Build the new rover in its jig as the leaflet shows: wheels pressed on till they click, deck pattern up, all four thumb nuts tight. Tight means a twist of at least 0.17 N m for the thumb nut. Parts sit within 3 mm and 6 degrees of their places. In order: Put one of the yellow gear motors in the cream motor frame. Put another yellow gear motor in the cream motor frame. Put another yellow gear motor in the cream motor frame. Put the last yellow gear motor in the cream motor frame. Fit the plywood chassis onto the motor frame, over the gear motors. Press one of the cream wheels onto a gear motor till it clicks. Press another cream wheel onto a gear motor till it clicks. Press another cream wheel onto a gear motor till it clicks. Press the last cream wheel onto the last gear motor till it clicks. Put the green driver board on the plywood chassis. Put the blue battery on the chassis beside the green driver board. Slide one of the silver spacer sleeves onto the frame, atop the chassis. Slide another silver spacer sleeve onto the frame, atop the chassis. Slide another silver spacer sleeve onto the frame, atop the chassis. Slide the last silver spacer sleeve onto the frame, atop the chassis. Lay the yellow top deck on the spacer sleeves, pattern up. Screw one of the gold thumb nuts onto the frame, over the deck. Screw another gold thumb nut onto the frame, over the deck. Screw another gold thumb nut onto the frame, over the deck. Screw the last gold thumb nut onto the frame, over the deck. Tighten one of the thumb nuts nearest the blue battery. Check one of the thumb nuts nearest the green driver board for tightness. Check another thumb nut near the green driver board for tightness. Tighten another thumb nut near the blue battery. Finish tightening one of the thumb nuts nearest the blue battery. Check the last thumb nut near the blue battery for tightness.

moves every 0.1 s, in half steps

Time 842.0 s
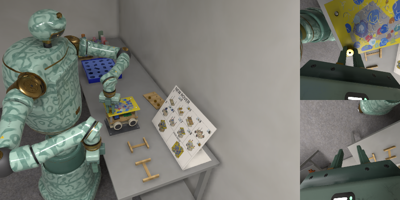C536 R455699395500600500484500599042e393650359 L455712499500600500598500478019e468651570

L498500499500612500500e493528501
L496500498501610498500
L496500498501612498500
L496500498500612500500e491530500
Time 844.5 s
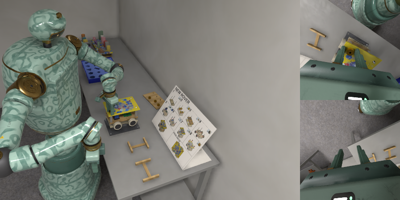C536 R455699395500600500484500599042e393650359 L455712499500600500435500576030e456678568

hold
L500500500500498500500
L500500500500472500500
L499500502500436500500e506488505
L499500502500408500500
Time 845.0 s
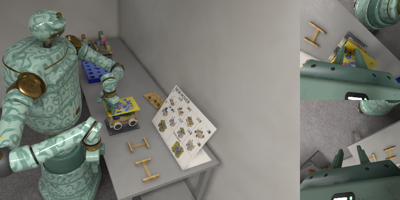C536 R455699395500600500484500599042e393650359 L455712499500600501420500560030e457677568

L498500499498396499500
L498500499498392499500e515474507
L498500499498390499500
L498500499499388502500e514476504
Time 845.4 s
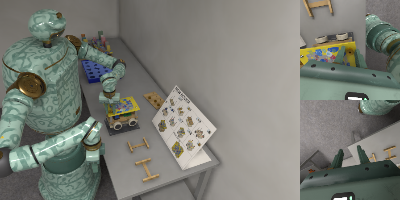C536 R455699395500600500484500599042e393650359 L455712499500600500400500496030e461670569

L500500500499390502500
L500500500500390500500
L500500500500390500500e510476502
L498500499498390499500
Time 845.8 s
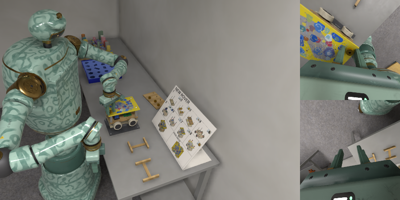C536 R455699395500600500484500599042e393650359 L455712499500600501442501419030e463665570

L498500499498390499500
L498500499499390502500
L497500501499390502500e506478501
L497500501500390500500
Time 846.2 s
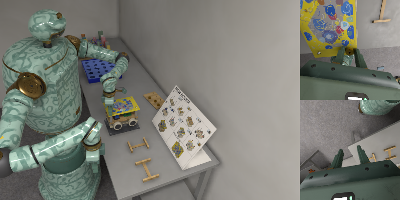C536 R455699395500600500484500599042e393650359 L455712499501600500520500402030e465659570

L497500501500390500500
L498500499497390501500e507478499
L498500499497390501500
L498500499499388502500
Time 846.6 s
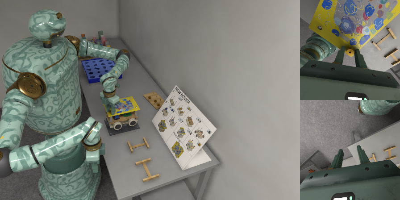C536 R455699395500600500484500599042e393650359 L455712499501600500584500446030e467654570

L498500499500390500500e504480495
L498500499500390500500
L498500499500392500500
L501500498498398499500
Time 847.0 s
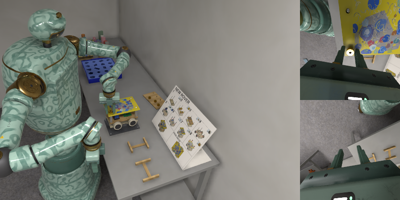C536 R455699395500600500484500599042e393650359 L455712499501600501597499524030e468648569

L501500498498408499500e503484497
L500500500499440502500
L500500500499474502500
hold
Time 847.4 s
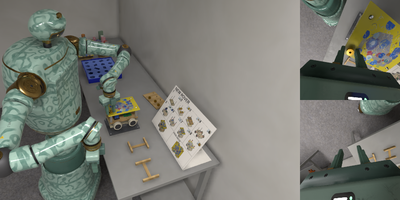C536 R455699395500600500484500599042e393650359 L455712499500600501576500565030e469646569

L500500500500500500482
hold
hold
hold
hold
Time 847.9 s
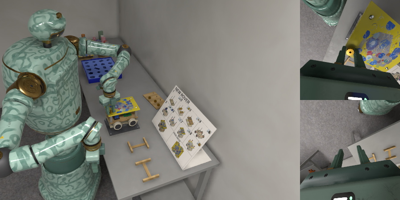C536 R455699395500600500484500599042e393650359 L455712499500600501576500565020e469646569

hold
L498500499500502500500
L498500499500530500500
L498500499500564500500
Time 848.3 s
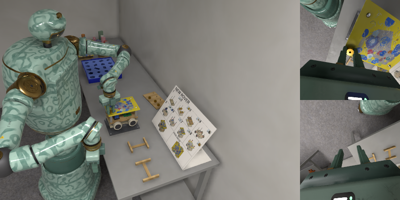C536 R455699395500600500484500599042e393650359 L455712499500600501585500553020e469646569

L498500499500588500490
L498500499501602498500e495528502
L498500499501608498500
L500500500500608500500
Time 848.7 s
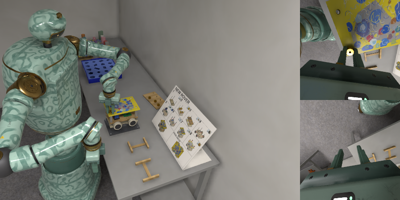C536 R455699395500600500484500599042e393650359 L455712499500600501600500491019e468651569

L500500500500608500500
L500500500498608499500
L500500500499608497500e492530503
L500500500499608497500
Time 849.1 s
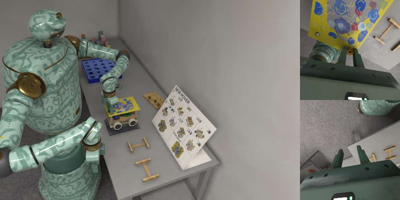C536 R455699395500600500484500599042e393650359 L455712499500600501556500417019e466656570

L500500500501610498500
L500500500500610500500e488528501
L501500498500608500500
L501500498499606497500
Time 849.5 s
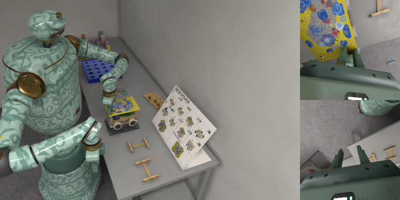C536 R455699395500600500484500599042e393650359 L455712499500600501479501402019e464661570

L501500498499608497500
L501500498500608500500e489532499
L501500498500608500500
L501500498498606499500
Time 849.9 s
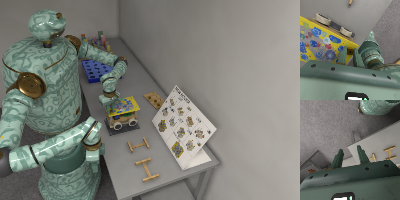C536 R455699395500600500484500599042e393650359 L455712499500600501422500438019e463667570

L501502498498602499500
L501502498498592499500e486528496
L501502498498560499500
L499502497498524499500
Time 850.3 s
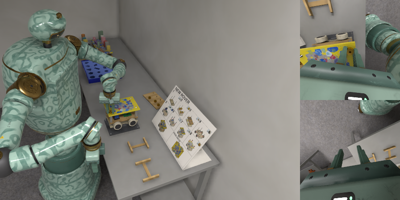C536 R455699395500600500484500599042e393650359 L455712499500600501400500497019e461671569

hold
hold
L500500500500500500500
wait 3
L500500500500498500514
